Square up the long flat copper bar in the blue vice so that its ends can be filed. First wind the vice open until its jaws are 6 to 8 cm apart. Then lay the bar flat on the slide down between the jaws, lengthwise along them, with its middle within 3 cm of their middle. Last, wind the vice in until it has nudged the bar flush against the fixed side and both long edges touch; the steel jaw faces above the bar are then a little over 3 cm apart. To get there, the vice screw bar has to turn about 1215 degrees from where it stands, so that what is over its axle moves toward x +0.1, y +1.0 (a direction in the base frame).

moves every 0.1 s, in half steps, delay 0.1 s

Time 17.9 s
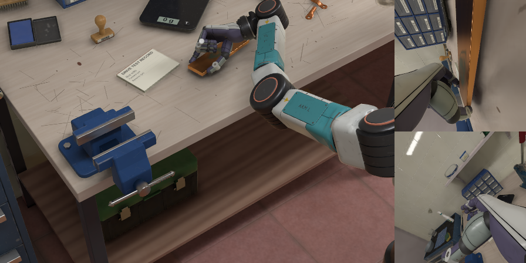C545 R533660543405509469470513594093t515490622i521603619m504605623r487605619l472601598e635684590 L502777583445552435577502436024t515485622i516426623m507467570r492471564l483469556e545748517

L493472472485496513500e485494493
L487470449485490513500t500474493
L484468434486488511500e466518467
L483466430488488510500e488550459
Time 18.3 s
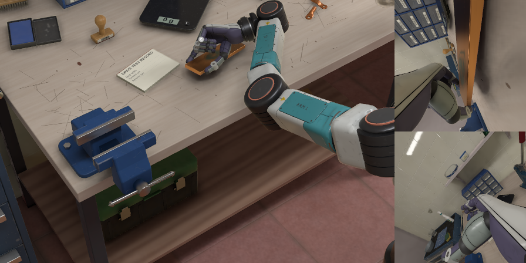C545 R533660543405509469470513594093t515490622i521603619m504605623r487605619l472601598e635684590 L500771575443539427580503440024t514485622i516425623m507467570r492471564l483469556e542746515

L484466426488490508500e509576453
L485466422488492508500e511572451
L483462421490496510500e500556447
L482462423490500508500e489544443
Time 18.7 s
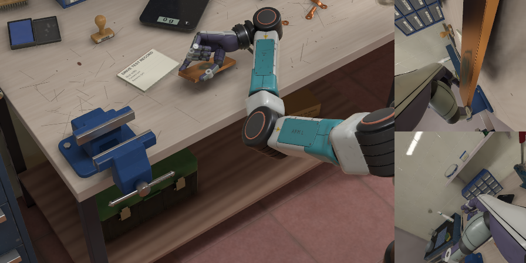C545 R533660543405509469470513594093t515490622i521603619m504605623r487605619l472601598e635684590 L496763559447530421583502445024t514485622i516425623m507467570r492471564l483469556e541760504

L484464424491502506500e485536442
L486466426493502505500e485532442
L486464426495502505500e496534446
L484464426495502503500e506536448
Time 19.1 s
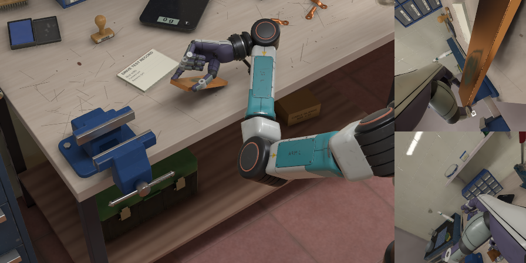C545 R533660543405509469470513594093t515490622i521603619m504605623r487605619l472601598e635684590 L492756542444523420582503443024t514485622i516425623m507467570r492471564l483469556e538769491

L482466423497502504500e488520445
L480468425497502504500e469506439
L470474431498506502500
L461482436500510500500
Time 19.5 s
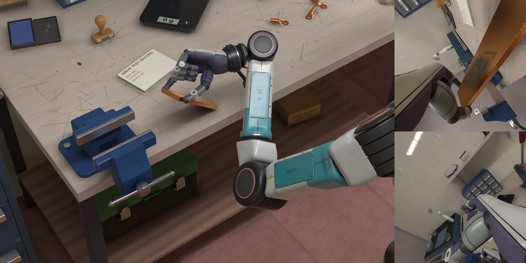C545 R533660543405509469470513594093t515490622i521603619m504605623r487605619l472601598e635684590 L486749523441520422580503440024t514485622i516425623m507467570r492471564l483469556e534774475

L456490443500512500500
L453496446500514500500
L451498450500516500500
L450498452500516502500
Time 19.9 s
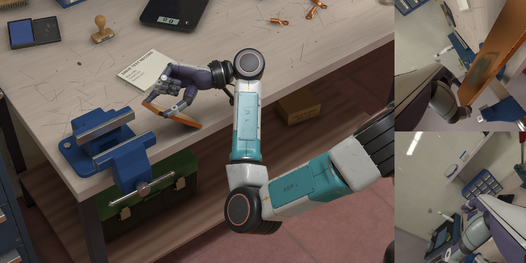C545 R533660543405509469470513594093t515490622i521603619m504605623r487605619l472601598e635684590 L477748513434520428574503433024t514485622i516425623m507467570r492471564l483469556e531775462

L449496456500516500500e482486423
L449496458502514498500e481482427
L451494460508512491500
L456492463516512483500
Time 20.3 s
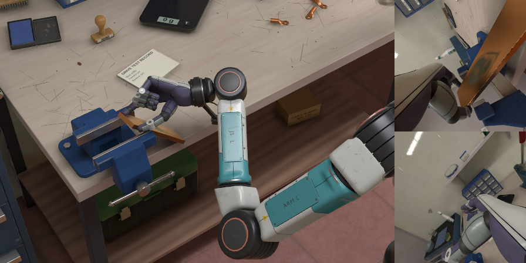C545 R533660543405509469470513594093t515490622i521603619m504605623r487605619l472601598e635684590 L465748503426522436566502425024t514485622i516425623m507467570r492471564l483469556e527772445

L463488468521510476500
L466490473522508472500
L468490476522508472500
L468490474522506472500
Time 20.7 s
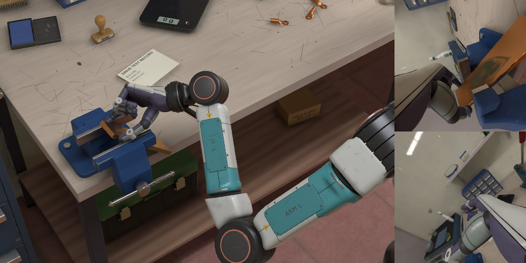C545 R533660543405509469470513594093t515490622i521603619m504605623r487605619l472601598e635684590 L456748497428545447561502421024t514485622i516425623m507467570r492471564l483469556e525770439

L468488474522504470500
L466488473520502469500
L466490475520500469500
L466490475522500470500
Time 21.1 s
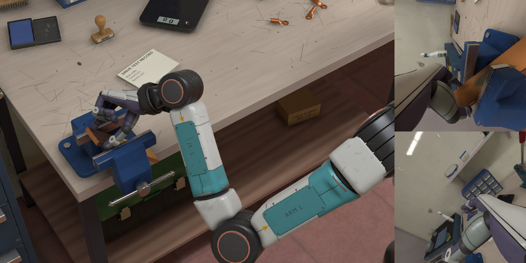C545 R533660543405509469470513594093t515490622i521603619m504605623r487605619l472601598e635684590 L449747491440568457559502419024t514485622i516425623m507467570r492471564l483469556e523767439

L465490473522498470500
L463490472522498472500
L465492473522498472500
L466494475522498470500
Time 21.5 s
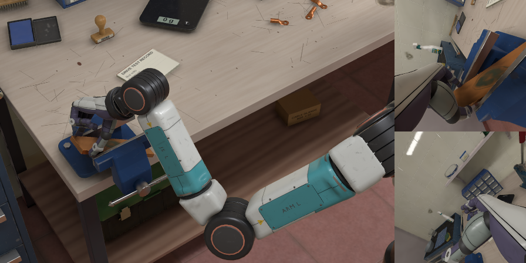C545 R533660543405509469470513594093t515490622i521603619m504605623r487605619l472601598e635684590 L442747486458586470560501420024t514485622i516425623m507467570r492471564l483469556e518762443

L473502481522496470500
L482510486522496472500
L491520494522496472500
L494526499522496472500
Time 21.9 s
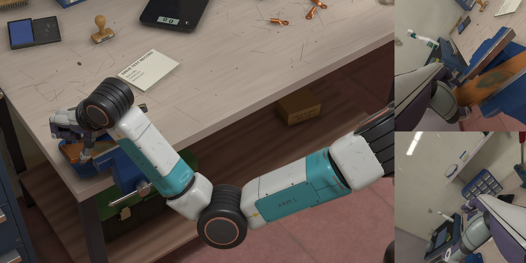C545 R533660543405509469470513594093t515490622i521603619m504605623r487605619l472601598e635684590 L437750483480597485562501422024t513485622i516425623m507467570r492471564l483469556e514757446

L496530501524498472500
L498532500524498472500
L502530500519496477500
L504528503514496482500
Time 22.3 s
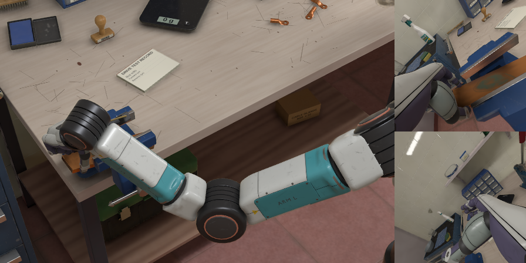C545 R533660543405509469470513594093t515490622i521603619m504605623r487605619l472601598e635684590 L437758484501600502564501423023t511485622i516425623m507467570r492471564l483469556e514756449

L505526505511498484500
L506522503511500488500
L504512501
L502502500502500498500t506475494
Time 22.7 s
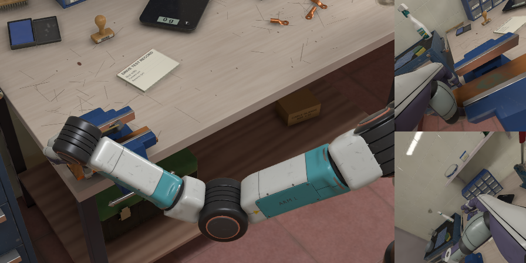C545 R533660543405509469470513594093t515490622i521603619m504605623r487605619l472601598e635684590 L438764485512599510565500424023t510485622i516425623m507467570r492471564l483469556e514757450

hold
hold
L502500498t504481496i502521496r500500499
L502498498t501493499i501507499
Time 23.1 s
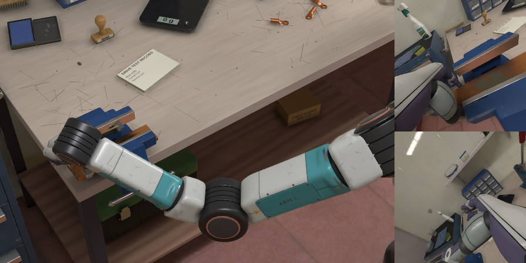C545 R533660543405509469470513594093t515490622i521603619m504605623r487605619l472601598e635684590 L438764485512599510565500424024t512485622i516425623m507467570r492471564l483469556e514758450

Lt499500500i500499500r499500500l499500500
L500498500t499501500r499500500l500500499
Lt499501500r500500499l501500500
Lt500501500i500501500r501500500l501500500
Lt500503500i500498500
Lt501506500i500493500m500500505r500500503l500500502
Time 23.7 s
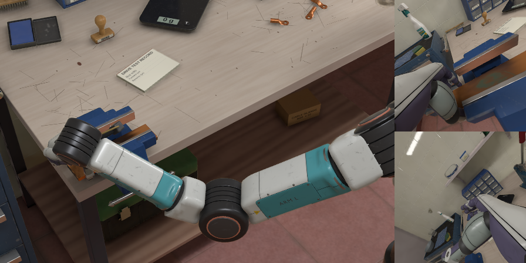C545 R533660543405509469470513594093t515490622i521603619m504605623r487605619l472601598e635684590 L438764485512599510565500424027t511487622i516423623m507467570r492471564l483469556e514758450

Lt503508499i500488499m500499511l500500508
Lt503508500i500488499m500498511r499499509l500501509
Lt503509500i500489498m500498510l500500506
Lt502509500i500490498m499497507l500500506
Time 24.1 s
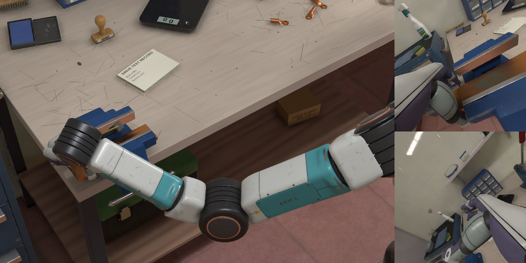C545 R533660543405509469470513594093t515490622i521603619m504605623r487605619l472601598e635684590 L438764485512599510565500424042t514496622i515411622m507466580r492471571l482470563e514758450

Lt501510500i500490498m499498505r500499503l500500504
Lt500510500i500491497r500499503l500500504
Lm500499502r500499503l500499502
Lt500504500l500499502
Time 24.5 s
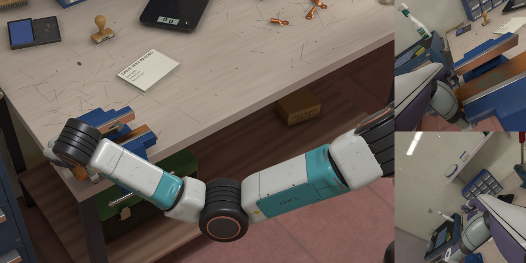C545 R533660543405509469470513594093t515490622i521603619m504605623r487605619l472601598e635684590 L438764485512599510565500424059t515506622i515400620m506464586r492470575l482470567e514758450

Lr500499502l500499502
Ll500499503
Ll500499502
hold
L500494498
L495474495
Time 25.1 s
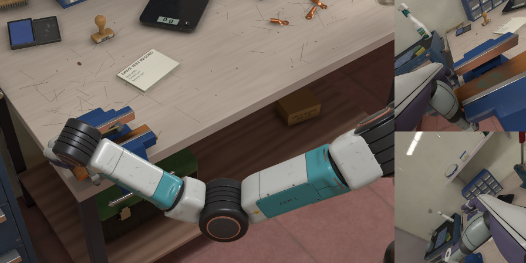C545 R533660543405509469470513594093t515490622i521603619m504605623r487605619l472601598e635684590 L438764485512599510565500424065t515510622i515397619m506464587r492468578l482468570e514758450

L490456486500500502500
L499448471506504513500
L516452460515508525500
L534466452522510535500
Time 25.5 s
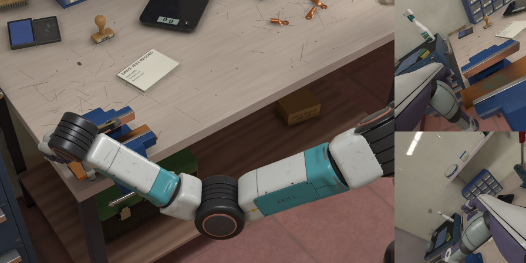C545 R533660543405509469470513594093t515490622i521603619m504605623r487605619l472601598e635684590 L437756482508599512564504423065t515510622i515397619m506464587r492468578l482468570e513755448

L547478448525510541500e552568484
L557482450527510542500e558568497
L562482455529510538500
L570492456532508537500
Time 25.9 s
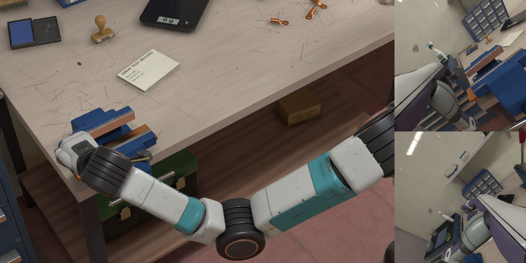C545 R533660543405509469470513594093t515490622i521603619m504605623r487605619l472601598e635684590 L445749472480593530552536423065t515510622i515397619m506464587r492468578l482468570e523768445

L577508460534508535500
L583530469537508532500
L587550482539510528500
L584566500541508522500e612556544
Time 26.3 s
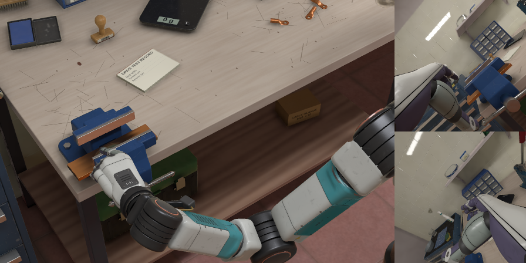C545 R533660543405509469470513594093t515490622i521603619m504605623r487605619l472601598e635684590 L461750464459574553534567434065t515510622i515397619m506464587r492468578l482468570e540782450

L579576513540506516500e615546549
L573580522539504511500
L564576529535502507500e597518555
L552562528530500504500e586512529
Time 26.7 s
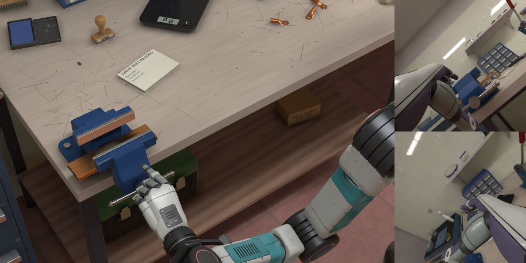C545 R533660543405509469470513594093t515490622i521603619m504605623r487605619l472601598e635684590 L479765466452548574520587456065t515510622i515397619m506464587r492468578l482468570e564792461

L537544519520500504500e568510507
L519524510510500502500e535504499
hold
hold
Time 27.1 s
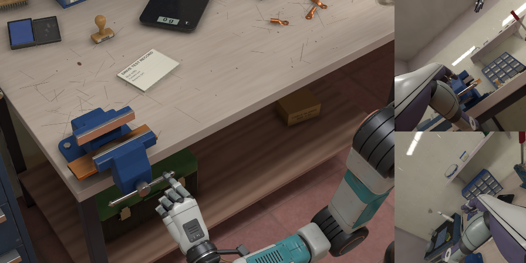C545 R533660543405509469470513594093t515490622i521603619m504605623r487605619l472601598e635684590 L487775471451534580518594471065t515510622i515397619m506464587r492468578l482468570e578794465

L500500500
hold
hold
L500500500
hold
L500500500
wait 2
L491500515e503502494
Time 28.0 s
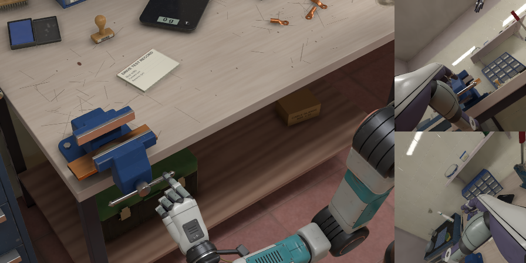C545 R533660543405509469470513594093t515490622i521603619m504605623r487605619l472601598e635684590 L487775471451534580518594471065t515510622i515397619m506464587r492468578l482468570e578794465

L482502531e506504489
L481506535e509504485
L486510532e511502484
L498522522e518504481
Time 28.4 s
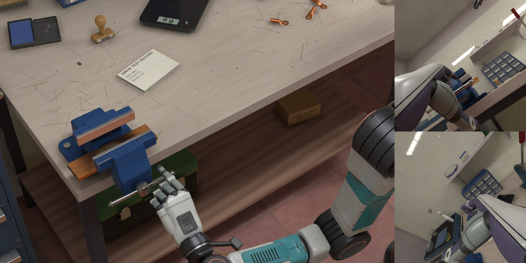C545 R533660543405509469470513594093t515490622i521603619m504605623r487605619l472601598e635684590 L483776478451534580518594471065t515510622i515397619m506464587r492468578l482468570e579795463

L506536513e525504474
L503554505e521504463
L493566495e508504449
L468574477e478502445
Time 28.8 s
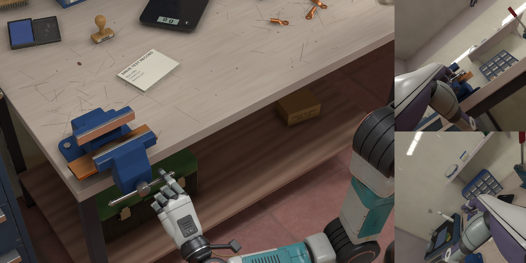C545 R533660543405509469470513594093t515490622i521603619m504605623r487605619l472601598e635684590 L483785480451534580517594471068t515510622i516391616m506464587r492468578l482468570e584795457

L442572460i499507503e444496455
L423540446i497509503e422490459
L414500441i493509503
L423458446i492507502
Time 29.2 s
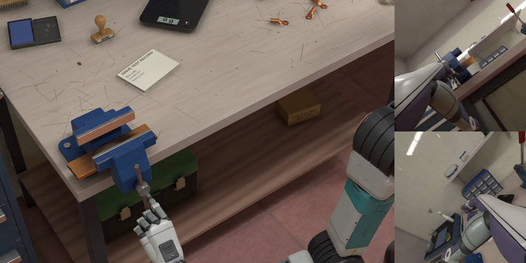C545 R533660543405509469470513594093t515490622i521603619m504605623r487605619l472601598e635684590 L471796472451534580516594470065t515510622i522397619m506464587r492468578l482468570e574795447

L439426458
L468406477i492499499
L498396500i494493497
L534406527i495488496
